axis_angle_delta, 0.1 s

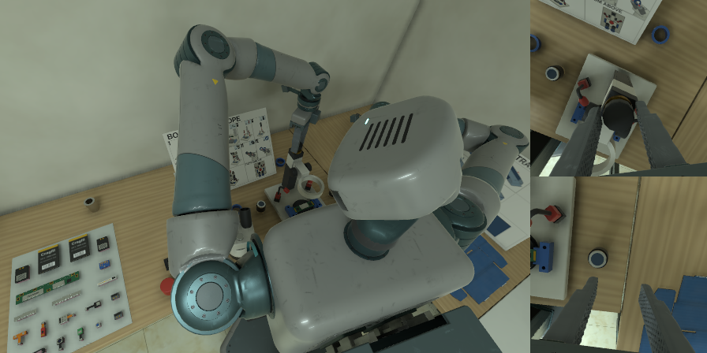R 458 -358 172, 0 0 -100, 17 -98 0, 53. L 543 -136 272, 0 0 -100, 69 -72 0, 44. Base. Camera -62 220 909, 59 -24 -77, -29 -95 8

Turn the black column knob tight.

right position: 0.0 0.0 0.0
left position: 0.0 0.0 0.0; rotation: 0.00 -0.02 1.00 28.5
base: 0.0 0.0 0.0
